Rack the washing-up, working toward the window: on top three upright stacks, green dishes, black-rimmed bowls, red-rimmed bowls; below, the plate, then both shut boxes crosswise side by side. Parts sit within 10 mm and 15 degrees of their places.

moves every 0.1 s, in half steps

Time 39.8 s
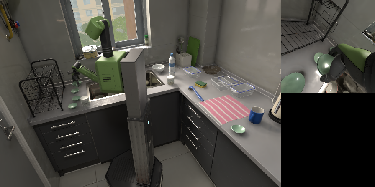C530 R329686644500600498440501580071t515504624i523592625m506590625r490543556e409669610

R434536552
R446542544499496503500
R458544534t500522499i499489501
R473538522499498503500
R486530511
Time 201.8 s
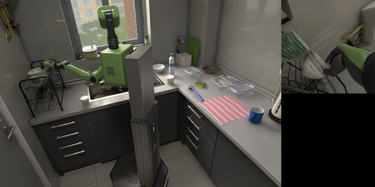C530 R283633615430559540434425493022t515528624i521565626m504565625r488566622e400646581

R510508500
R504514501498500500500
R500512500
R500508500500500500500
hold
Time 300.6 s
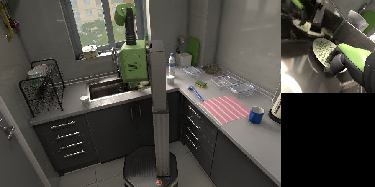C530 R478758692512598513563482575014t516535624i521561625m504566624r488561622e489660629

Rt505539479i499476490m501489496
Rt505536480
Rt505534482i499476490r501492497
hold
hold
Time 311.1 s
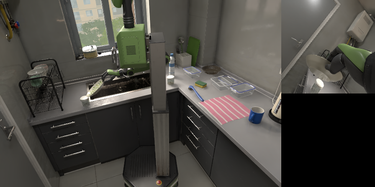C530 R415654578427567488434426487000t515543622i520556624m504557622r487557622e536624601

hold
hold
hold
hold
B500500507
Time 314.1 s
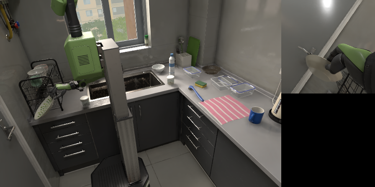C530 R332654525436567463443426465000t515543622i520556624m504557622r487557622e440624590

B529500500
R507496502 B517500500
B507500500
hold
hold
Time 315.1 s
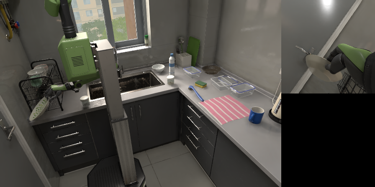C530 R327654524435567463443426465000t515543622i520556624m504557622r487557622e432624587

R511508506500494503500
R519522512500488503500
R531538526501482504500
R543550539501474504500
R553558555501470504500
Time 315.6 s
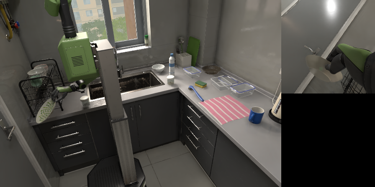C530 R335664530441566454451425455000t515543622i520556624m504557622r487557622e428618598

R553556568498468504500
R550546576497468503500
R547540582497470503500
R544532587497474503500
R539522591497476503500
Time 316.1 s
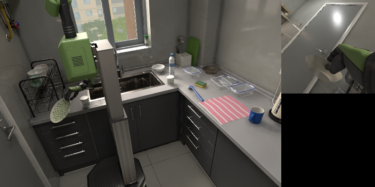C530 R347675549454565440464424446000t515543622i520556624m504557622r487557622e415607615

R535514595497478503500
R531508599499482501500
R526504600497484500500
R521498600496488501500i499474485m500490493r501499499
R513494601497490503500
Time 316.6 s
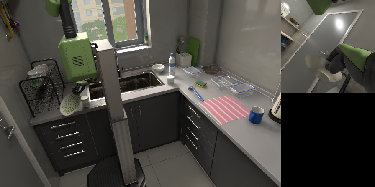C530 R355677578465564431474423442000t515543622i521556624m504557622r487557622e404601621

R509488602497494503500
R502484601497496500500r501495498
R492482599497500500500
R477480597499504501500
R464482592499510501500
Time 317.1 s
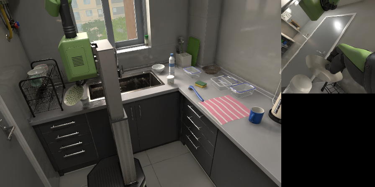C530 R353673605466563430474423442000t515543622i521556624m503557622r488556622e396602622

R452484584500516503500r500497499
R440486574500520503500
R425490560501524501500
R416494547501526501500
R412498531500526503500r500498499
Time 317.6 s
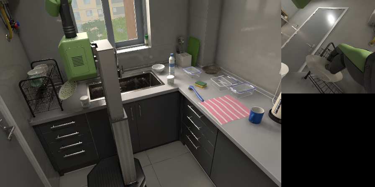C530 R334670623454565439464424446000t515543622i521556624m503557622r488557622e384611619

R416502517498524504500
R433504504498518504500
R458504498498512504500
R480500496
hold
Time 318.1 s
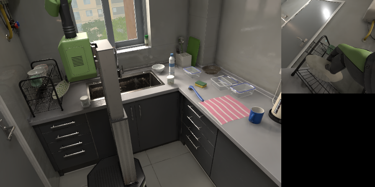C530 R321671624446563444459423451000t515543622i521556624m503557622r487557622e377614616

hold
hold
hold
R500498497
hold
R502498496
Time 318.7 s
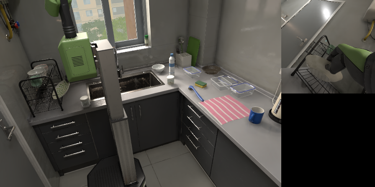C530 R321671624446563444459423451000t515543622i521556624m503557622r487557622e377614616

hold
R500498497
hold
R499496499
R486498496497502503500
R469498493497506503500
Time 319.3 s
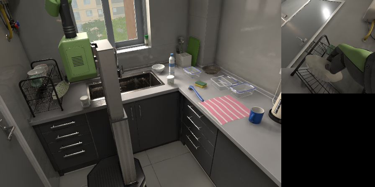C530 R320671624446563445459423452000t515543622i521556624m503557622r487557622e377615616

R444502489497510503500
R425506479497514503500
R420512462497512506500
R429518446498510507500
R450524427500504508500
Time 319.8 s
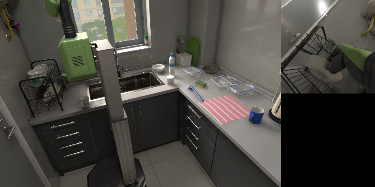C530 R301674616439561449457421457000t515543622i521556624m503557622r487557622e373618613

R472528412501500507500
R493534415499500501500
R505536425496504493500
R510544445499508487500
R510550464505512485500
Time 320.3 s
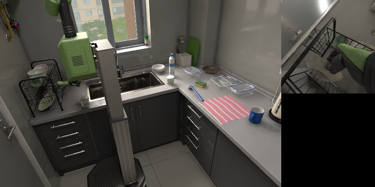C530 R298684596440563451452422459000t515543622i521556624m503557621r487557622e381622610

R510544478508512485500
R505530485508508488500
R502520490505506490500
R502518493505504490500t503526487
R502516493505504490500
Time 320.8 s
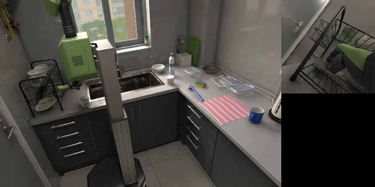C530 R300693593444572459441431459000t515542622i521554623m503555620r487556621e386623610

R500514494505506490500
R500514494505506490500
R502514493505506490500
R500514492503506492500t504528485m501493496
R500514492503508492500
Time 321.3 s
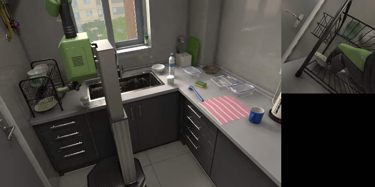C530 R300697592449579465432438460000t514541623i521553623m503554619r488555621e388623610

R502514493503508492500
R502512493503506492500
R502512493503506492500
R502510493503506492500
R502506496
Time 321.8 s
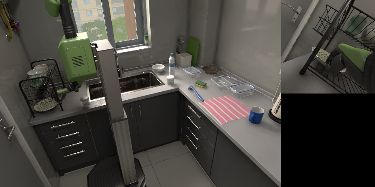C530 R300701590453583471426445462000t514540623i520552622m504554619r488555621e389623610

Ri499479488m501494497
hold
hold
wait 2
R500498503t505530484m500495498
hold
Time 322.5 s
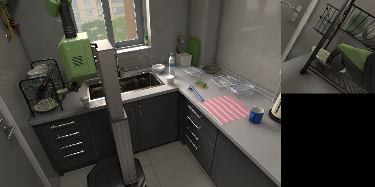C530 R300701590453584471425445462000t514540623i521552622m504554619r488555621e389623610

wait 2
R501500499t502516494i499489495m500497499
Rt501500500i500499500m500499500r500499500
Rt500499500i500501500m500502500r500502500
Rt500498499i501503500m500503500r500503500
Rt500498499i500504500m500505500r500505500
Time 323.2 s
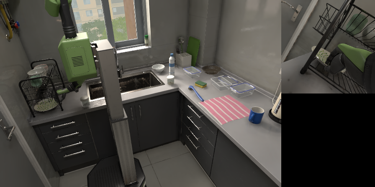C530 R301701590453584471425445462003t514537624i520554623m504556619r488557621e389623610

Rm500502500
Rt500499500i500501500m500498500
Rm500496500
Ri500499500
Rt500496501i500502501m500502502r500504500
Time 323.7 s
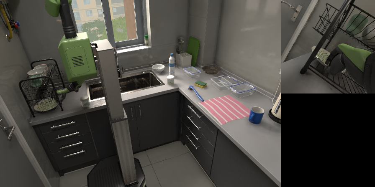C530 R301701590454584471425445462006t514535623i520557623m504555619r487560621e389623610

Rt501495501i500505502m500506504
Ri501506502m500507504
R503498500m500506503
R510492502500494500500i500503501
R518480505501488501500t500499500m500502501
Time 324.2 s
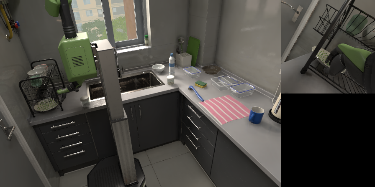C530 R301701590454584470426446461018t515530624i521563625m504563624r487564621e390622611

R525468510501480501500i500501500m500501501
R535460517499476499500
R547458531494472500500
R560458540493470501500
R574462540491470502500
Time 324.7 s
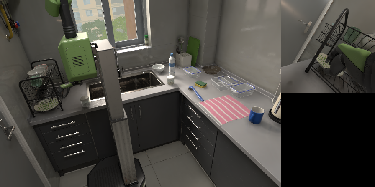C530 R312691596462583459437444447019t515530624i521564625m504564625r487564621e388610619

R581466524494468503500
R579470498501466504500
R568474471505464506500
R559478446505464506500
R542480424506468503500
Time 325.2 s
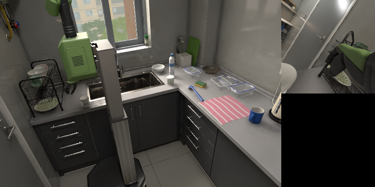C530 R332684593473582449459442430019t515530624i521564625m504564625r487564621e389599625

R524480408508472500500
R506480397507480499500
R494478395506488497500
R482474397506494497500
R475470401506500497500
